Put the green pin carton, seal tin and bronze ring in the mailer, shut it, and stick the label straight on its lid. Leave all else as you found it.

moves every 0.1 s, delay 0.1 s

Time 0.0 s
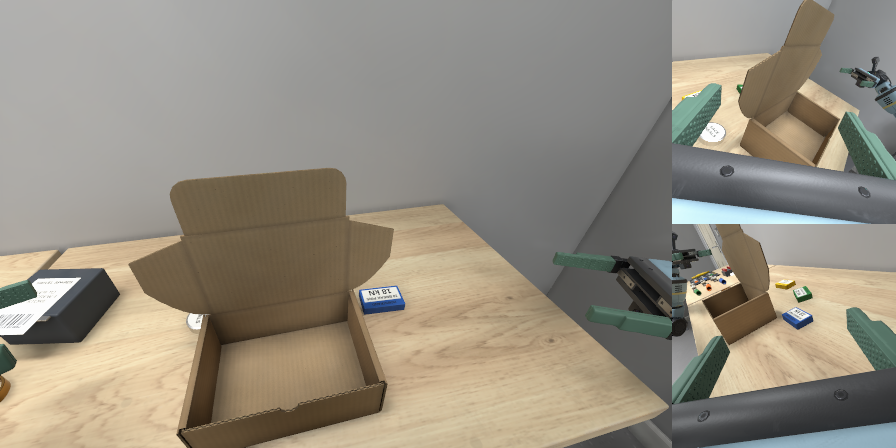C534 R586571319404507529529507595110e635590230 L428553290575508566566483427110e393615215

hold
R500497500 L500497500e497496497
R500491500e500492500 L500491500e493488492
R500483500e500485500 L500484499e491479490
R500477500501500500500e500480500 L500478499501500500500e490474491
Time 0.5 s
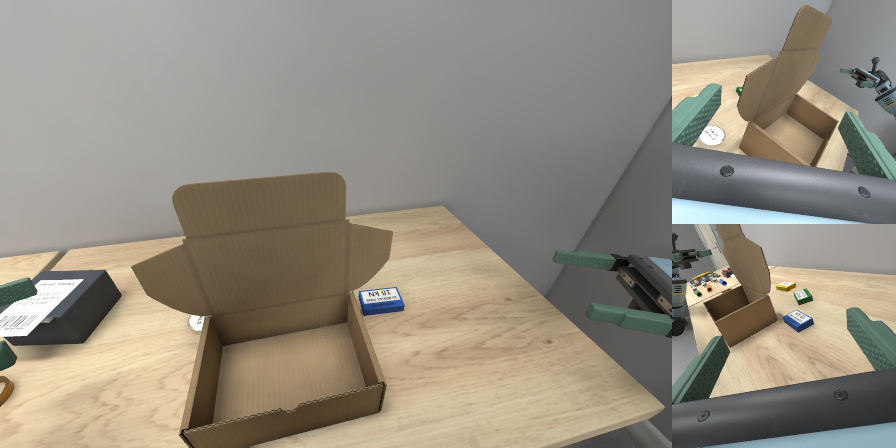C534 R586570320404507529529507595110e635591231 L428552290575508566566483427110e392615214

R500472500e501478501 L500473500e487470494
R500475500e500479501 L500475500e490472495
R500479500e499480500 L500479500e496476495
R500480500e499479500 L500479500e497477495
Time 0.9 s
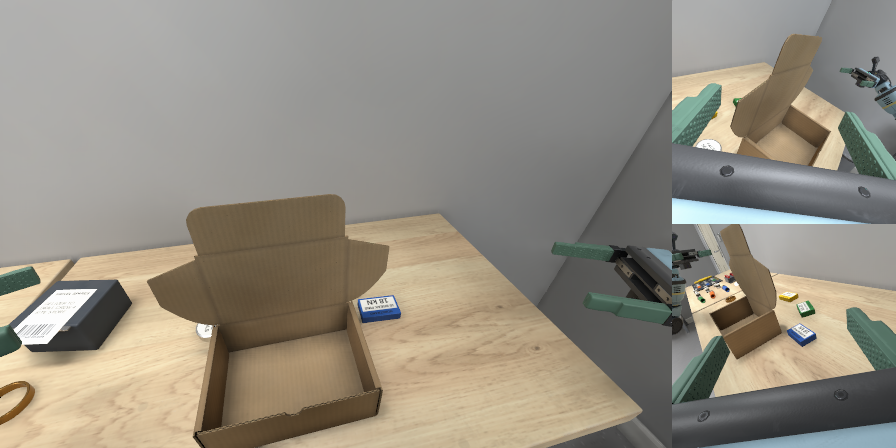C534 R586569323404506529529506595110e635590234 L428550293575507566566484427110e386611214

R500478500e499478500 L500478500e496475495
R500479499e499478499 L500479500e497475494
R500480500e498478499 L500480500e497475494
R500482500e498479499 L500482500e497476492
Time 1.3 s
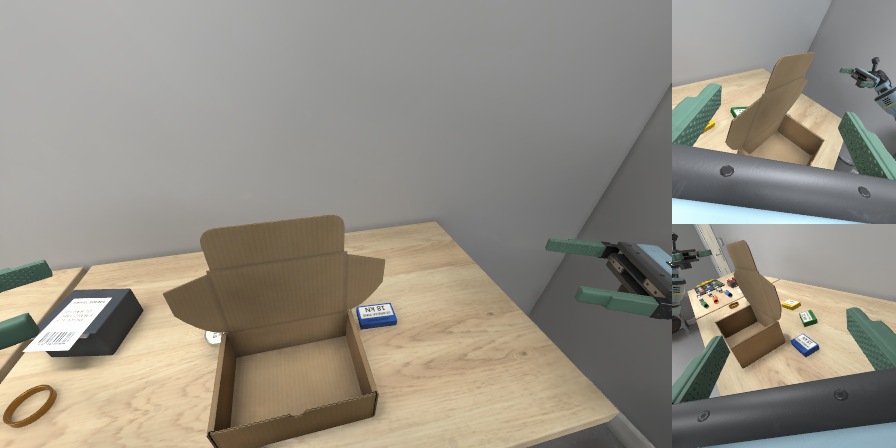C534 R586569326404506529529506595110e635591237 L428551296575507566566484427110e385612216

R500487500e497480498 L500486500e500478490
R500496501499500500500e497486498 L500495501499500500500e501484489
R500502501 L500501501e500492493
hold
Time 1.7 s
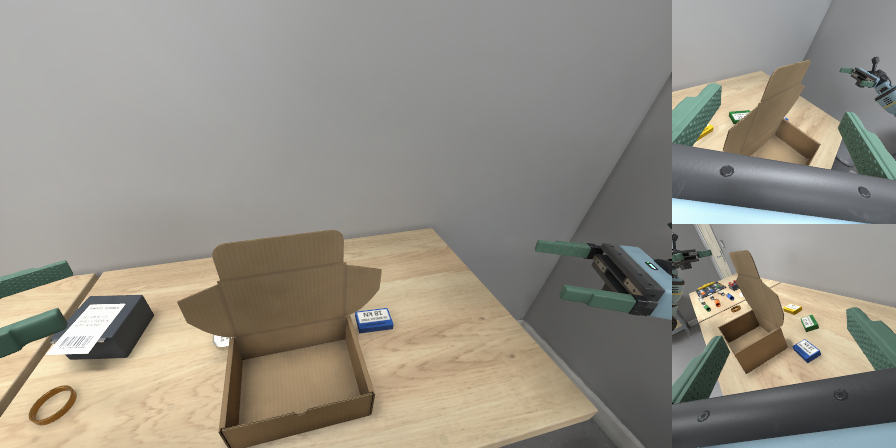C534 R586574330404506529529507595110e633592241 L428556301575508566566483427110e385611215

hold
hold
hold
B498499506
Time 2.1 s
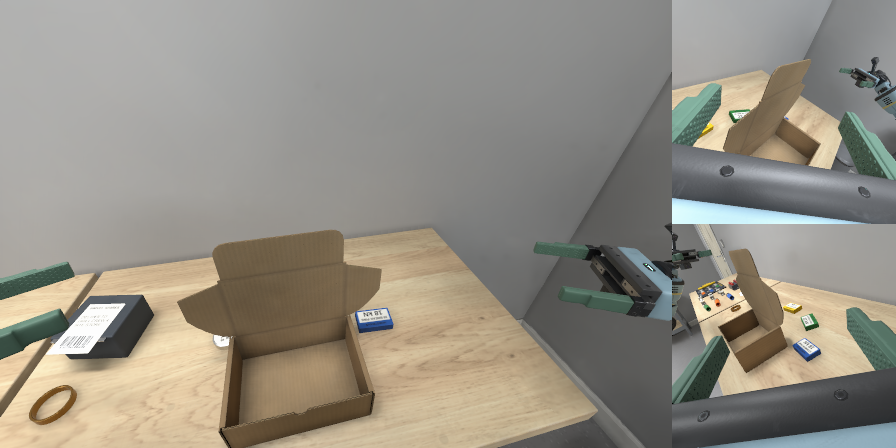C534 R585574330404506529529507595110e633592241 L428556301575507566566483427110e385611215

B494495520
L500499499 B489489538
B485485552
B483484557
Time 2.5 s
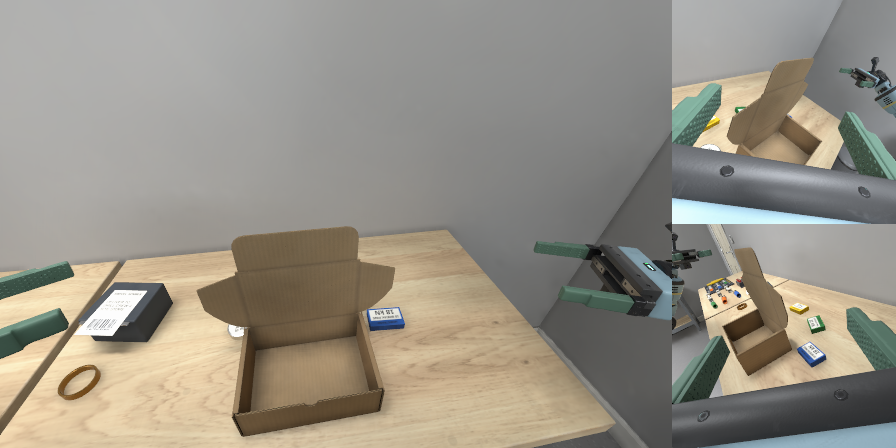C534 R586574330404507529529507595110e634592238 L428556301575507566566483427110e384611218

B485485554
B488488543
B493493527
hold
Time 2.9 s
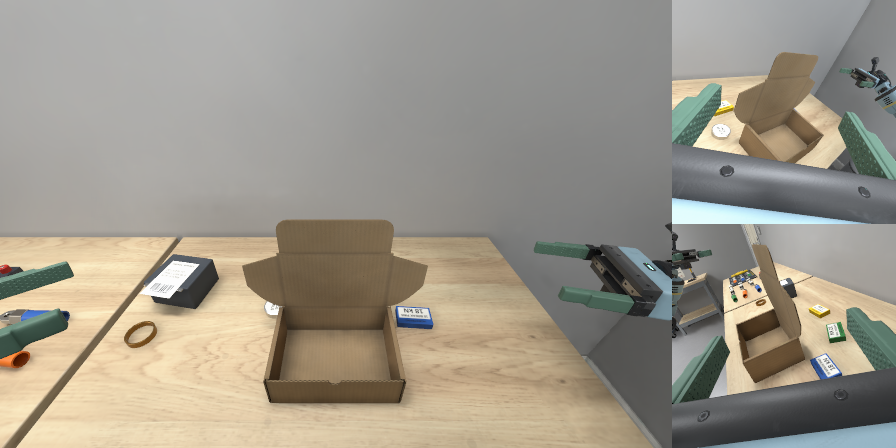C534 R585574330404506529529507595110e633592240 L428555301575507566566483427110e384611217

hold
hold
hold
hold
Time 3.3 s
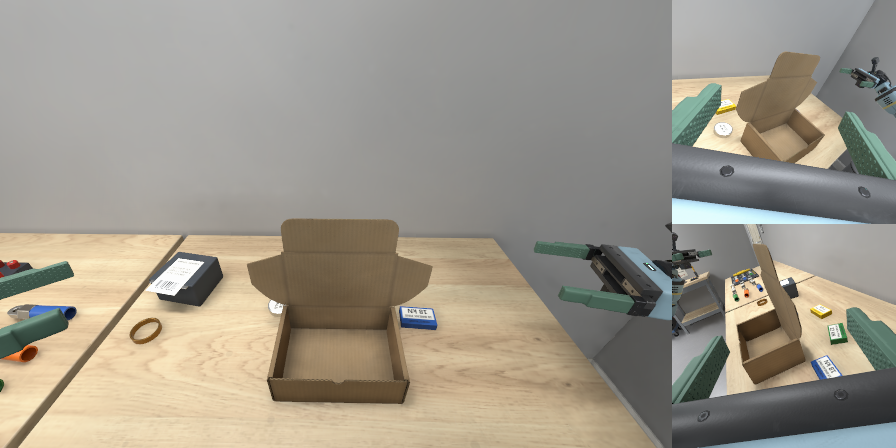C534 R586574330404506529529507595110e633592240 L428555301575507566566483427110e385611215

hold
hold
R494511510497501500460 L496509510495498502472
R487523520494502499500 L492520522490495505500
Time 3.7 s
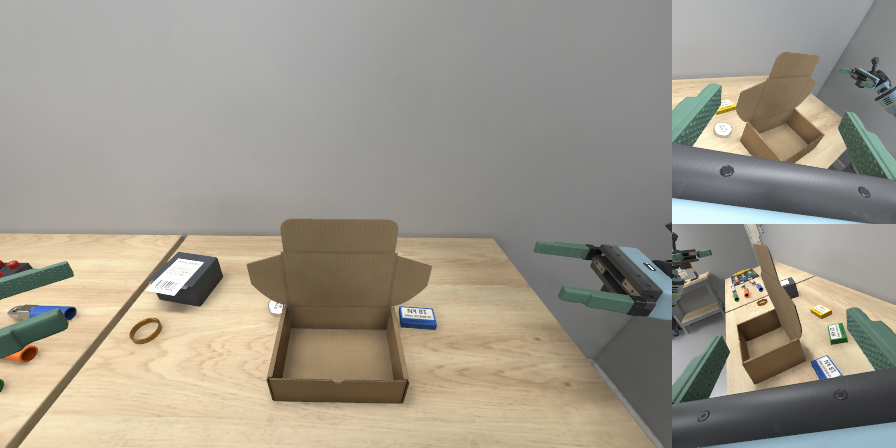C534 R585574331405507529529507595110e633592241 L428556301575508566566483427110e385611215

R480534532491504498500 L488531533485493508500
R476541540490505496500 L484539539481490510500
R473544543491505493500 L480544540480488511500
R471544544492506490500 L479546539479487511500
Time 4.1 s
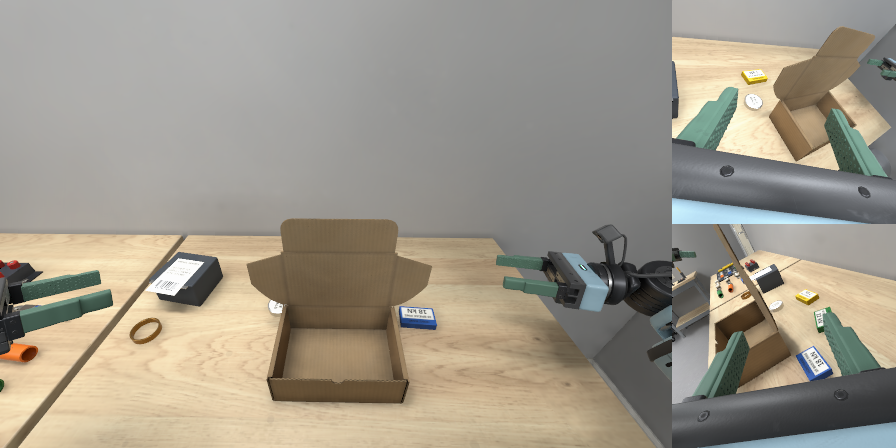C534 R574592347407517533536519591070e625595253 L420573318561537570579475444082e374599219

R468544544493506487500 L478547536479487512500e482471522
R465543542494504485500 L476547532480486512500
R460539538497503483500 L475547527481485512500
R454536533499501481500 L474547523482484513500
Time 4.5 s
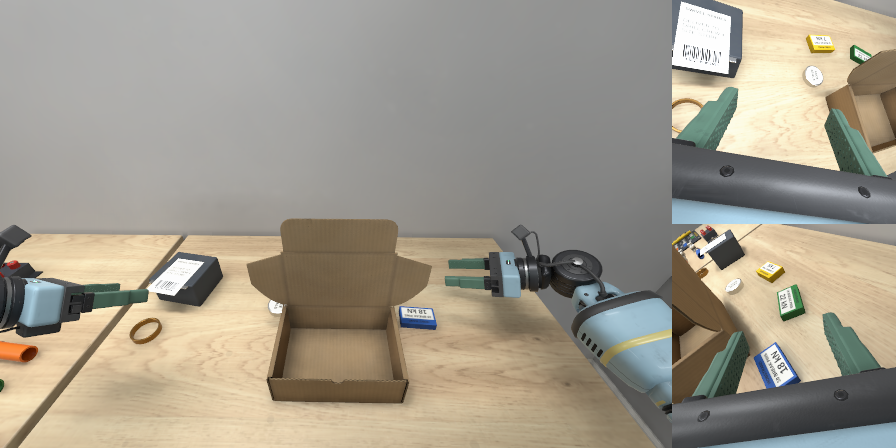C534 R558611365415539536545517588070e613594269 L410593332539566564592476469082e368588229

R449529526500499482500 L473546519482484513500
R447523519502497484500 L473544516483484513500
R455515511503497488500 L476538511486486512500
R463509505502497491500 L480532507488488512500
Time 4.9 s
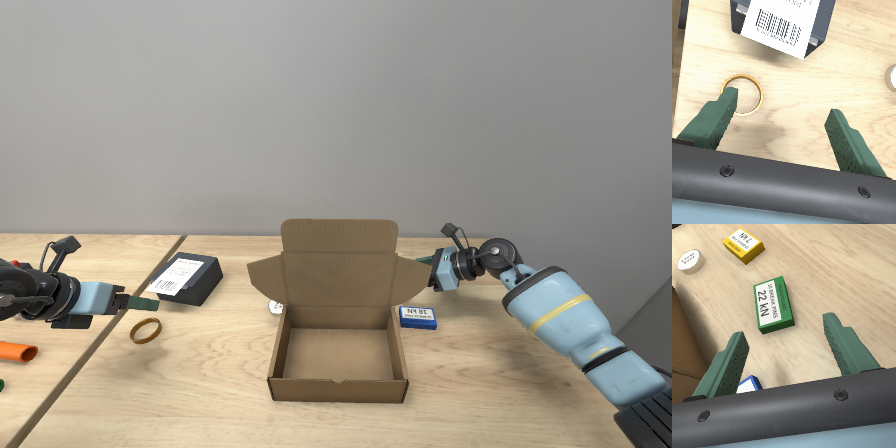C534 R539620373424555534544506589070e602592278 L400610338514584552599488493082e369587238

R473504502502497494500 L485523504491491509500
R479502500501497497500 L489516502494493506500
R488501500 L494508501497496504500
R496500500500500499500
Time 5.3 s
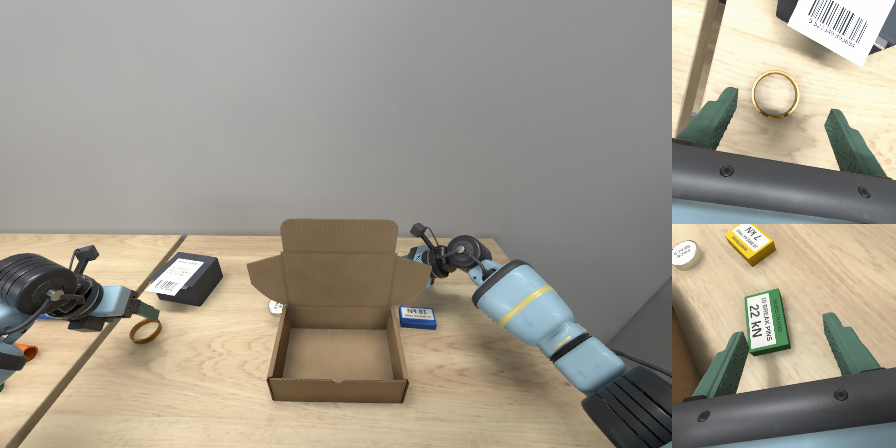C534 R527622374427560532541501591070e595591283 L394619339498591542600499507082e373588245

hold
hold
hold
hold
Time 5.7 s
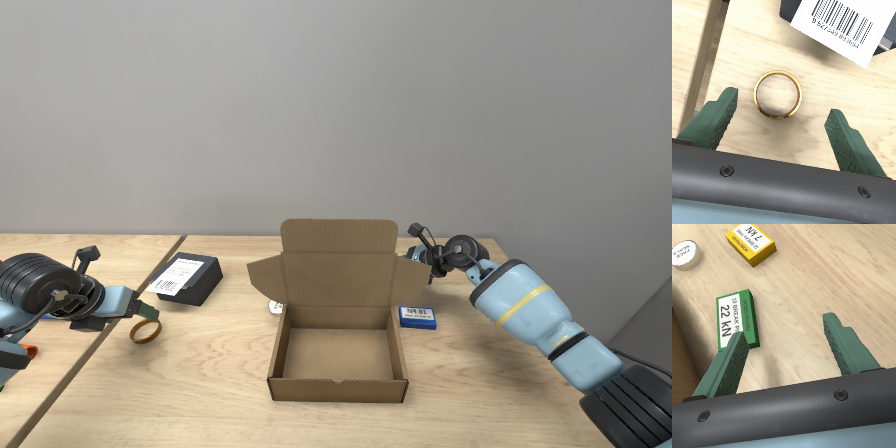C534 R527622374427560533541500591070e594591283 L393619340497591542600500507082e373589245

R493501496501494501518 L499508502
R485503492501488502500 L498516503
R480504491500484502500 L498520504
R478504490500483502500 L498519505
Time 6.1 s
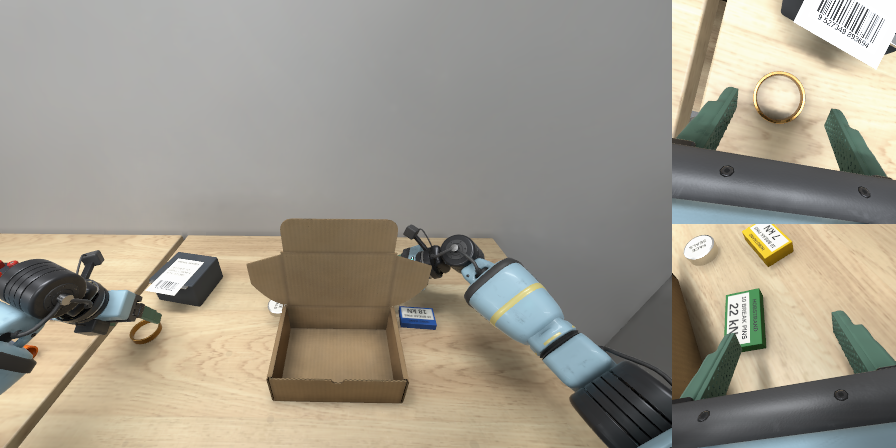C534 R523623371423559524530500595088e592591284 L393624340497591542600500507082e373590245

R478505488501484502500 L498516505
R480508488501486502500 L499513504
R484511490500490501500 L499511503
R487514491500494501500 L500512503500500500495
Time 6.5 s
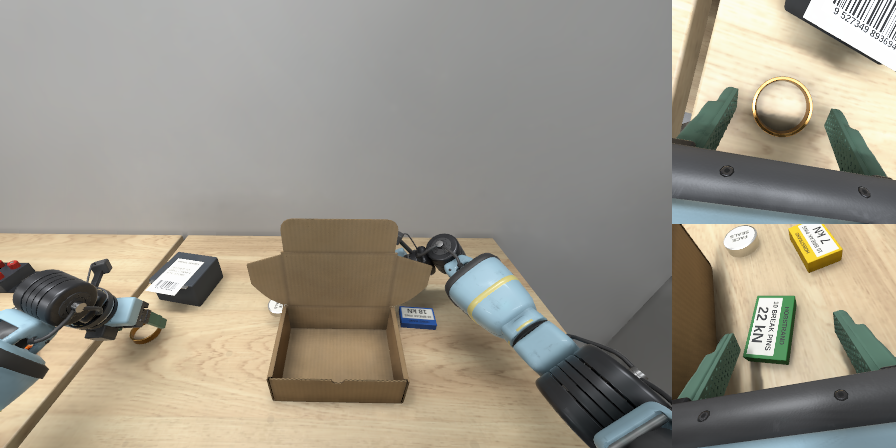C534 R514627366418556506507500600088e580589289 L392631343497591542600500507082e376592245

R490515493500497500500 L500511503
R492513495500498500495 L500509503500500500495
R494511498 L500505502
R495510498500500500495 L500503501500500500495
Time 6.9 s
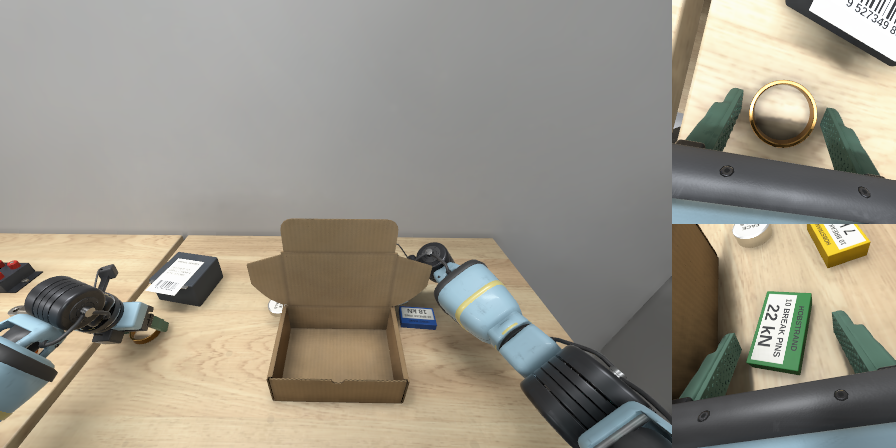C534 R510632364417556503503500600083e577590289 L392635344497591542600500507073e377594246

R498506499500500500495
R500503500500500500495 L500500500500500500495
R500501501500500500495
R500500500500500500495 L500500500500500500495
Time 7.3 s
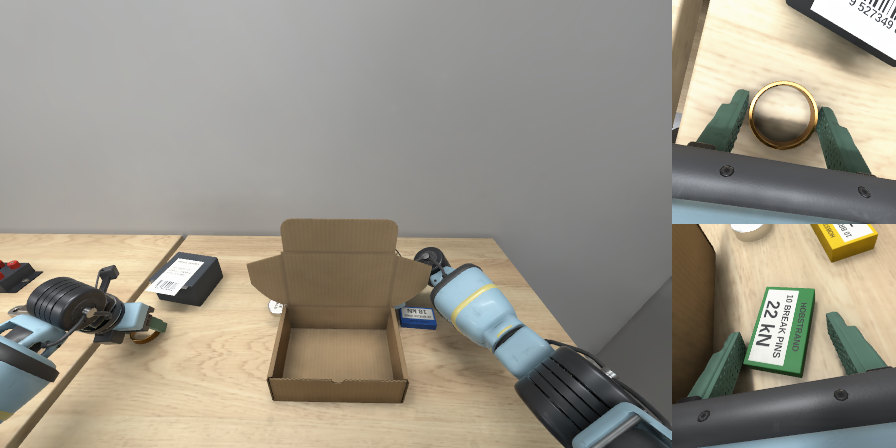C534 R509634364417556503503500600073e576591289 L392635344497591542600500507063e377594246

R500499500500500500495
R500500500500500500495 L500500500500500500495
R500500500500500500495
R500500500500500500495
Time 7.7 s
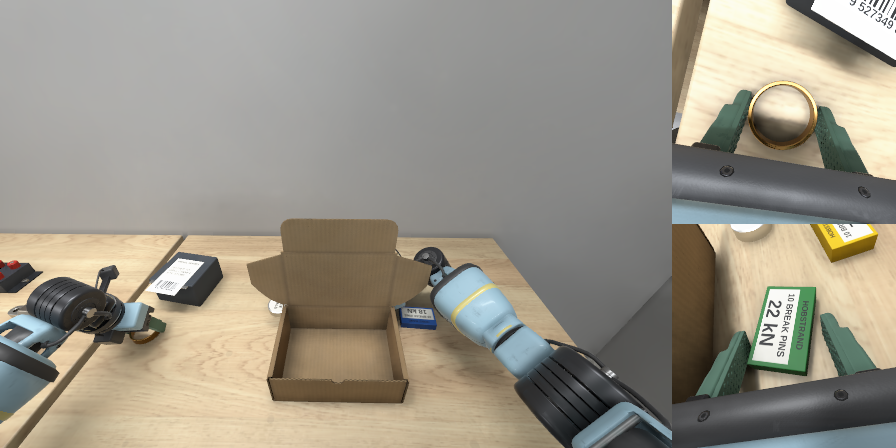C534 R509634364417556503503500600063e576591289 L392635344497591542600500507060e377594246

R500500500500500500495
R500500500500500500495
R500500500500500500495
R500500500500500500495 L502499500
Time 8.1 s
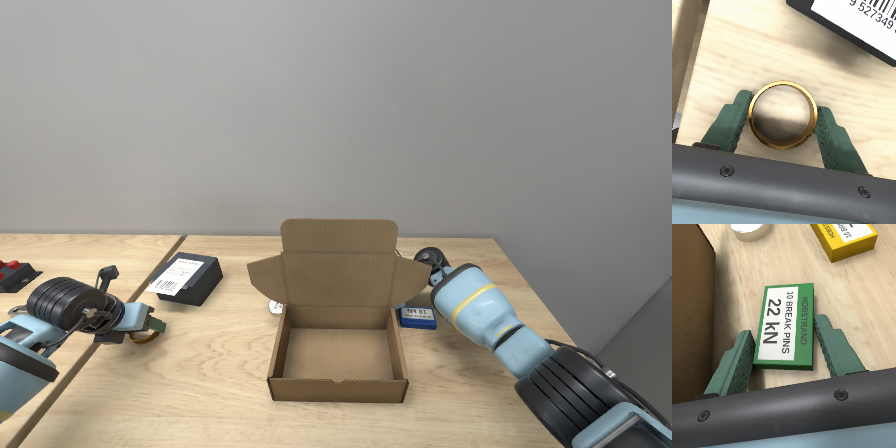C534 R509634364417556503503500600054e576591289 L392635344497591542600500507060e377594246

R500500500500500500495 L510493499
R500500500500500500495 L521487498
R500500500500500500495 L534482495
L544479492e511508510
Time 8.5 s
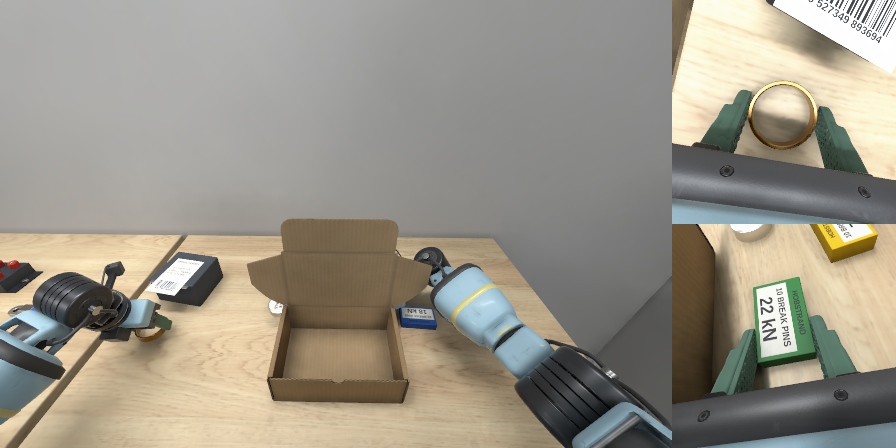C534 R509634364417556503503500600048e576591289 L398632343497591542600500508060e378594247

R500500500500500500495 L550478490
L551478489
L552478488
L552479488e518501522
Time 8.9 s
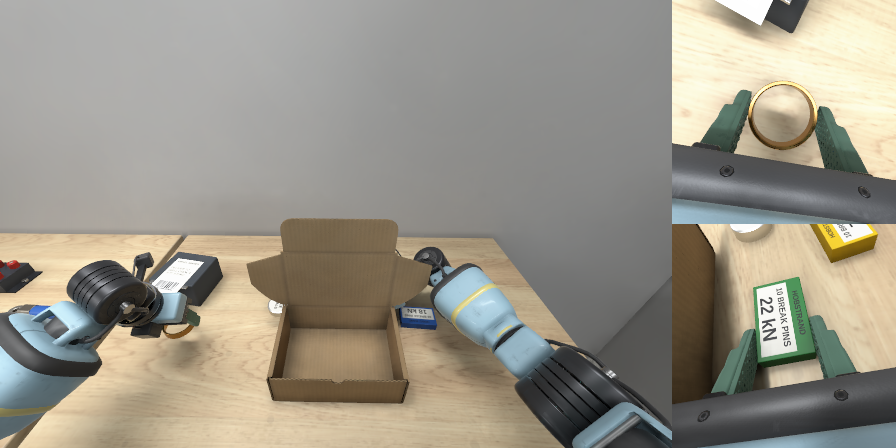C534 R509634363417556503503500600048e576591289 L420622339496591542600500508060e383597253

L553480488e514493525
L553481488e511483530
L553484488e511476533
L554486490e515473536
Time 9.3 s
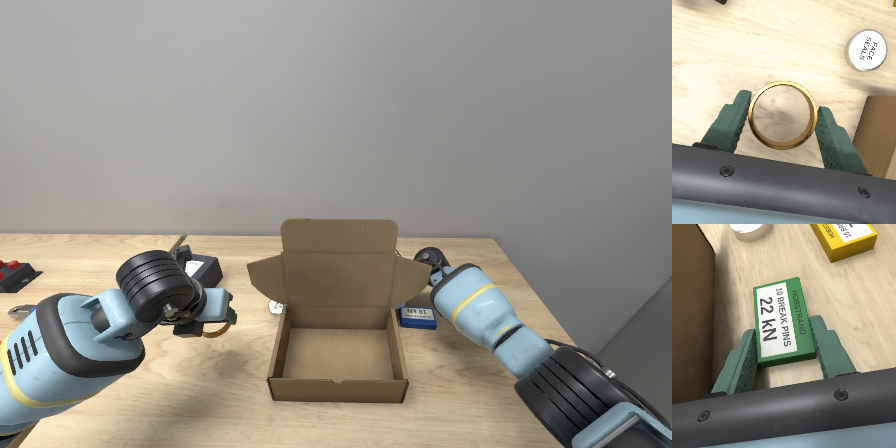C534 R509634364417556503503500600048e576591289 L444614334496590542600501508060e390594264

L555488492e521471537
L556491494e527469537
L555495498e534477533
L554499500499501499500e539485528
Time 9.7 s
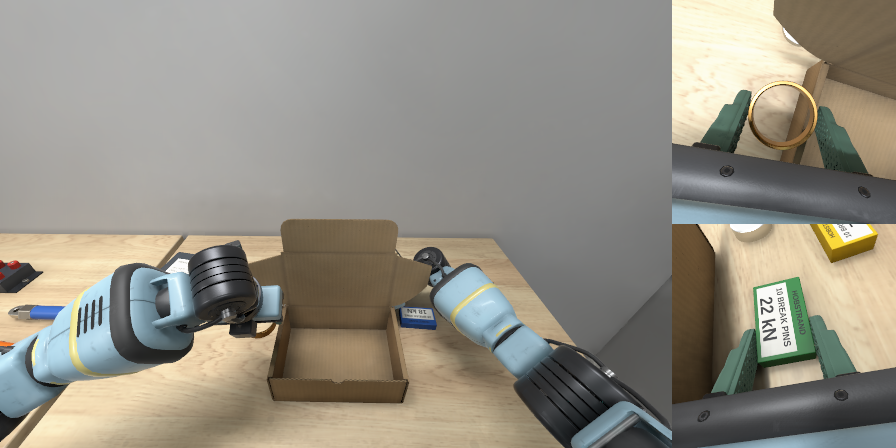C534 R509634364417556503503500600048e576591289 L468609332496590543600500508060e399582280

L547502502e536488522
L539503504500501500500e532493515
L528506504e525500508
L519506503501501500500
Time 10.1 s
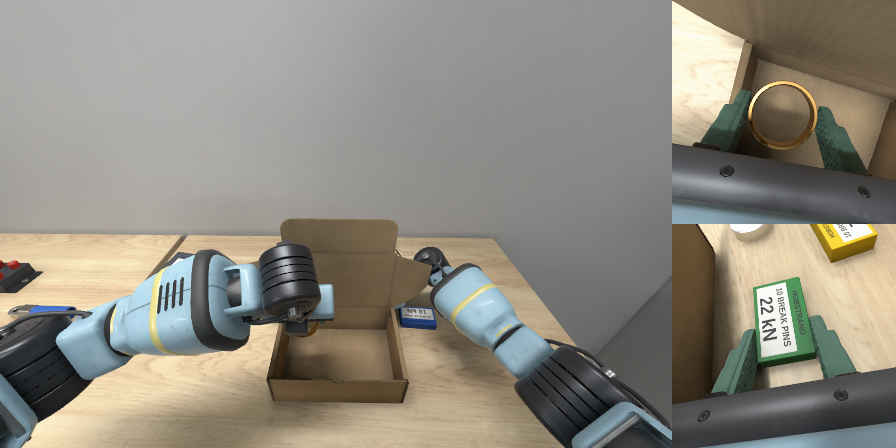C534 R509634364417556503503500600048e576591289 L488611333497591542600500507060e417577291

L510504501
hold
L500500500
hold
R502499501 L500502501
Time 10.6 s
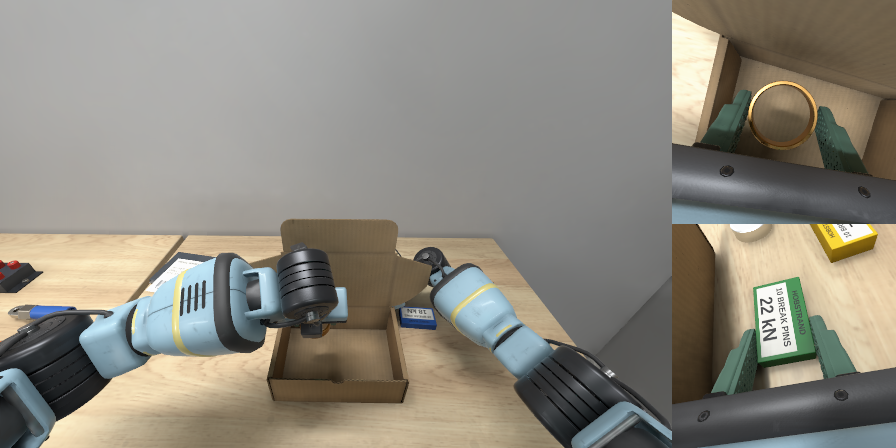C534 R509634364417556503503500600048e576591289 L491612334497590543600500506060e419577291

R511494505500502499500 L501512502
R523488509499505498500 L501524503
R537482510499506498500 L501534503
R548479508500507498500 L501539501
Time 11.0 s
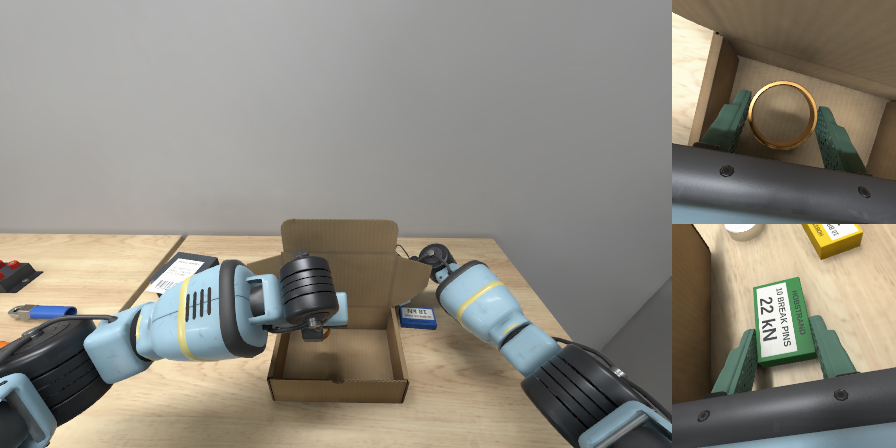C534 R514632366418557505507500600048e579590289 L491617334497591542600500506060e420580290

R555480499500508498500 L500533500
R555483486499509497500e552509473 L500523499
R550485474499510497500 L500515499
R544486464499509497500 L500511500500500500510
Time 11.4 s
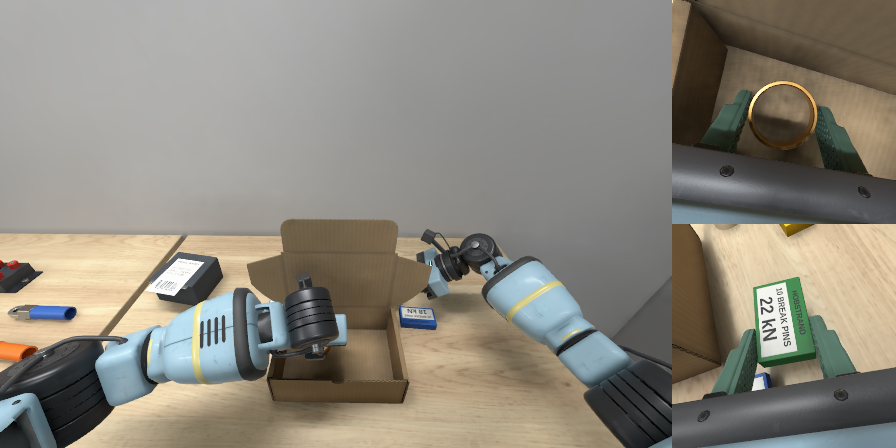C534 R537624365422561515519500598048e598590282 L491631335497590542600500506060e420586287

R538485457500508498500 L500507500
R531484453500507498500
R523480450500505498500
R514477451499503499500 L500500500
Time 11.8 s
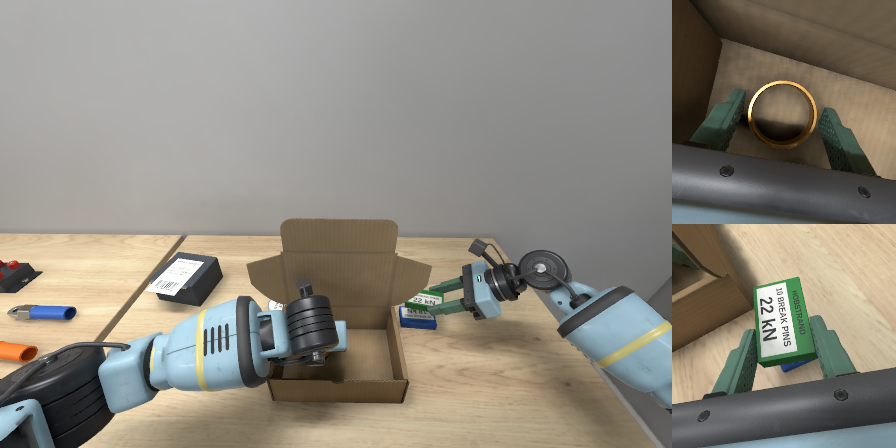C534 R554618348428565525532500595048e622591262 L491634335497591542600500506070e420587287

R503477459
R494479469500500500500
R490482479
R490487487
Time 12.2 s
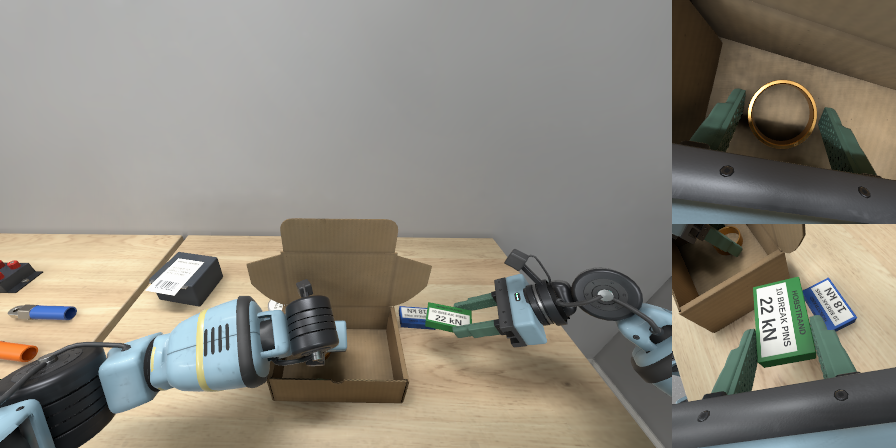C534 R557608330430566527535500593048e635584249 L491635335497590542600500506070e420587287

R494493494
hold
hold
hold
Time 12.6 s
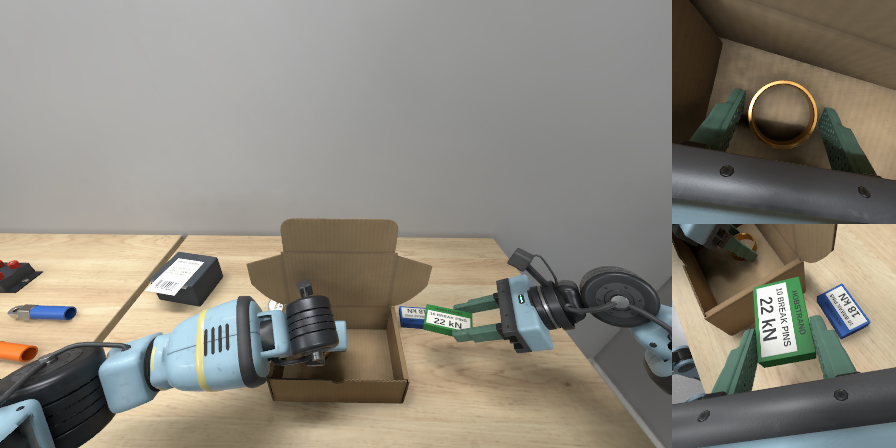C534 R555605326430566527535500594048e636582248 L491635335497591542600500506070e420587287

L500489500
R497500500 L500477500
R485501501 L500468500
R470502501 L499466499500502500500
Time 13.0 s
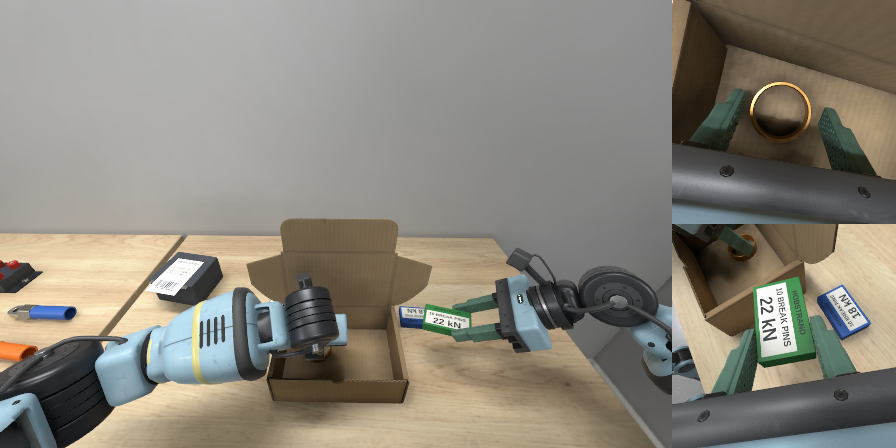C534 R552605326429566526535500594048e634583249 L491626335497590543600500506070e419584289

R454503503 L499473497500511499500
R442504504 L498479494500521499500
R437505503 L491480489500525500500
R438505503 L484476485501525499509
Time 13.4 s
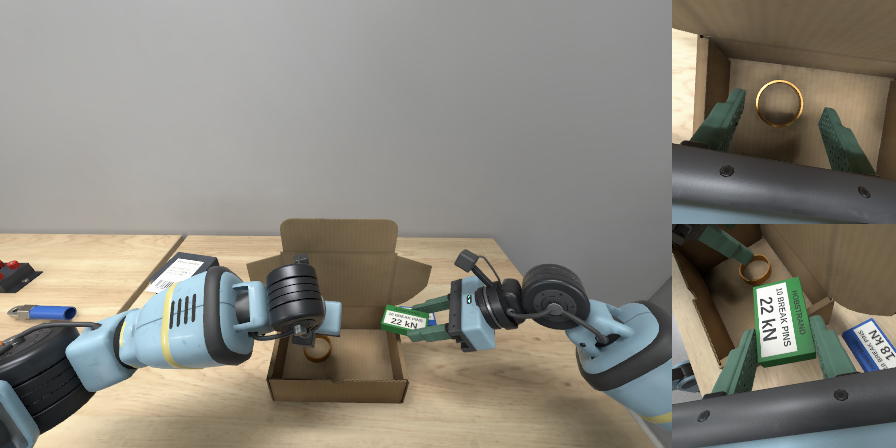C534 R529607327430566526535500594048e622592261 L490615332509590542598500480070e412578288

R438506504 L474478486500525499500
R439505505 L464484490500526499500e450483479
R446504507 L458493498500526499500e450485473
R454503509 L456501505500525499500e455489470
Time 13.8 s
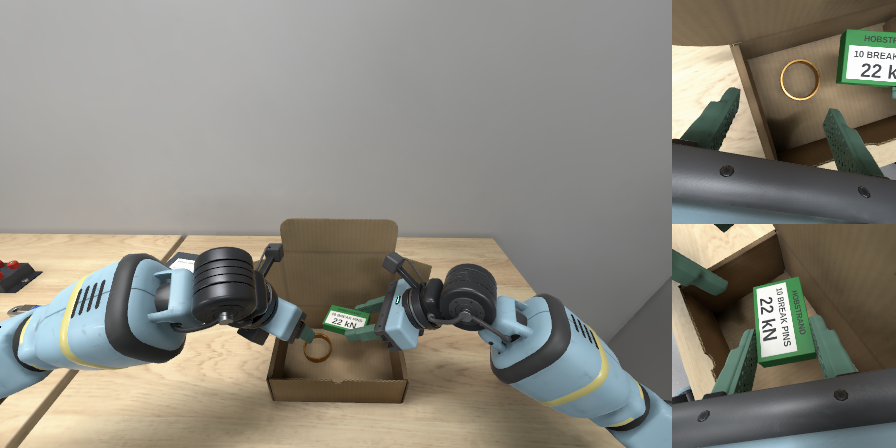C534 R506609329429566526535500594048e607597271 L478608327524590537586499448079e397573283

R466503509 L458508513501525499500
R477504507 L462513519501526499500
R489503504 L467515523501526500500
L472515526501526500500
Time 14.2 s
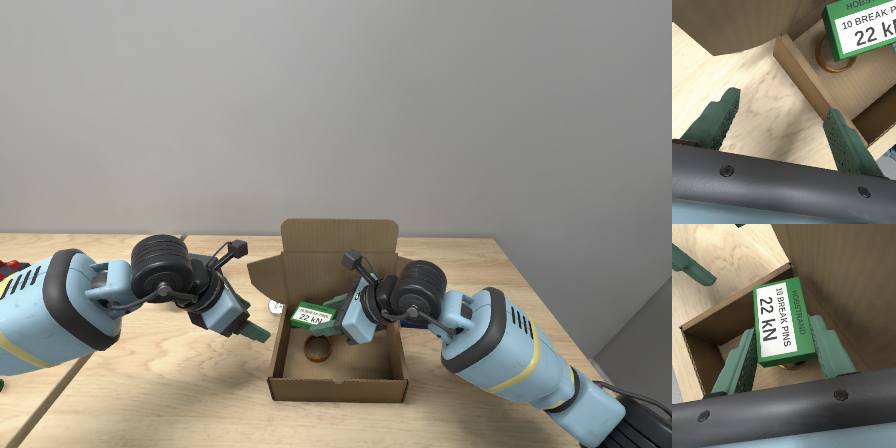C534 R492610332430566527535500594048e593599278 L458613335538589524556498417079e381570270

R501499500 L480515529501526499500
L486514531501526500500
L495511532502526500500
L502507533502525500500
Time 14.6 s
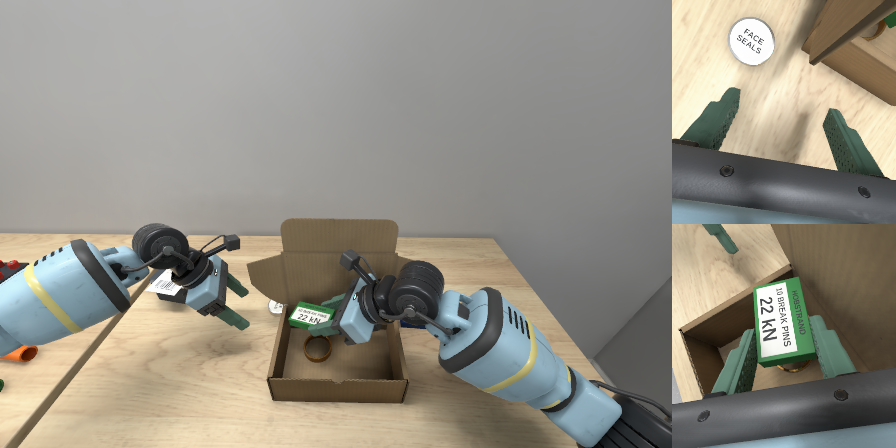C534 R492610332430566527535500594048e593599278 L452618346545589510525499403079e385571274

L510503531501523500500
L516500527501520500500
L518499519501516500500
L516499512501511501500
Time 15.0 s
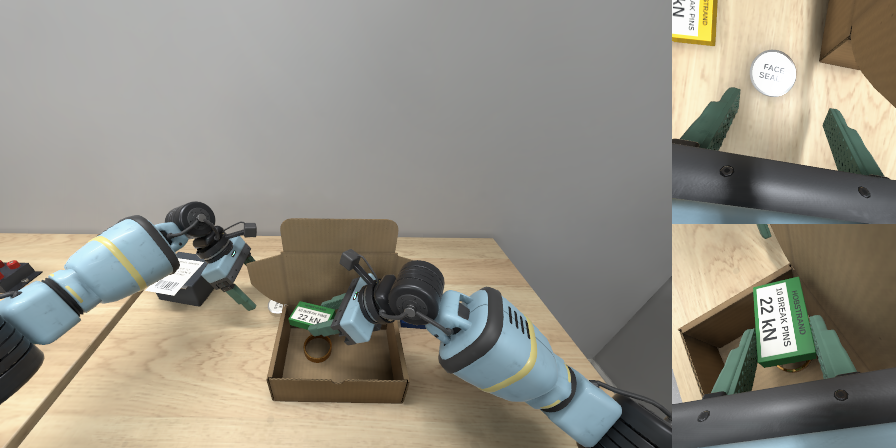C534 R492610332430566527535500594048e593599278 L457619358547588496492499400079e402570287

L509500506501505501500
hold
hold
hold
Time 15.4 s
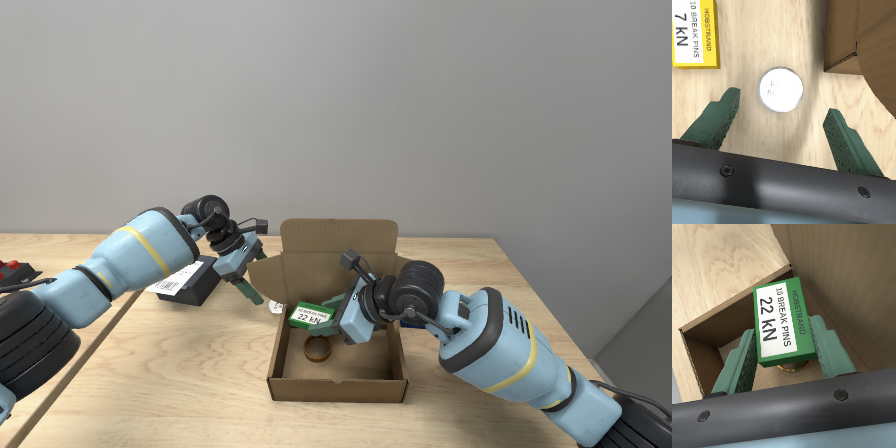C534 R492610332429566527535500594048e593599278 L460619360546588493485500401079e411569291

L500500500
hold
R500505499 L503505500
R501515496 L507514500
R502526496500501500500 L510521499
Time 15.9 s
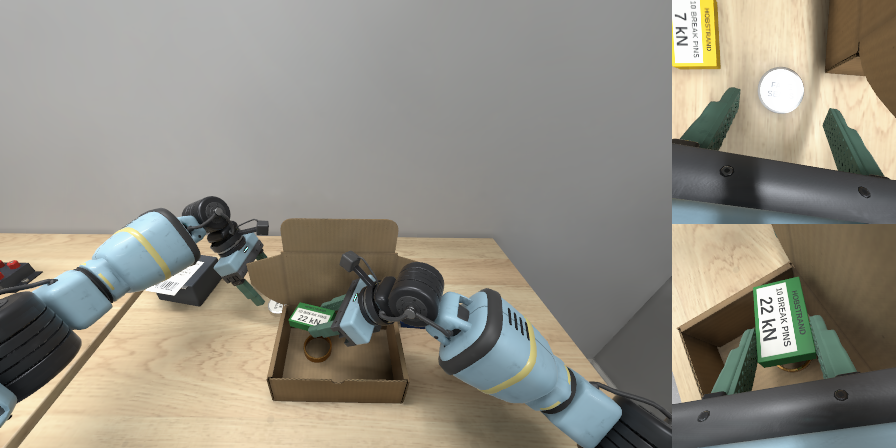C534 R492612332429566527535500594048e593599278 L461621361546588493485500401079e411569291

R502532498 L510522500
R500529499 L509520500
R500522500 L507517499
R500515500 L506514499500500500495
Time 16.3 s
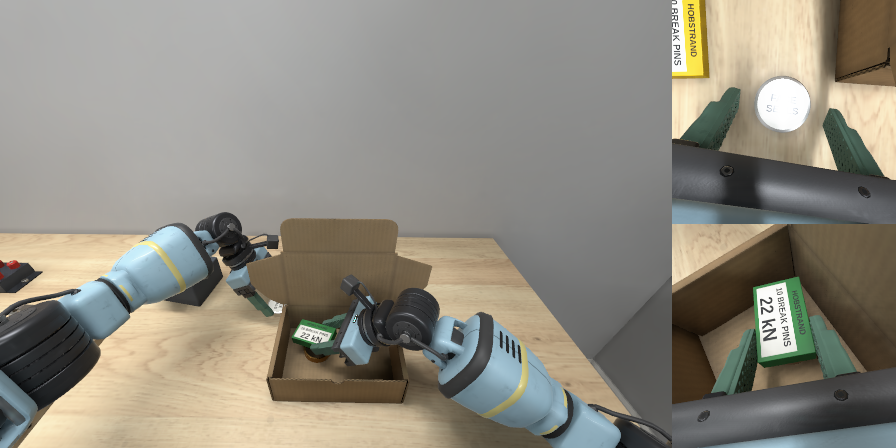C534 R492625330430566527536500593048e593604273 L465630360546588493485500401079e415573291

R500511500 L504514499
R500508500500500500510 L503511499
R500504500 L502505500500500500495
hold
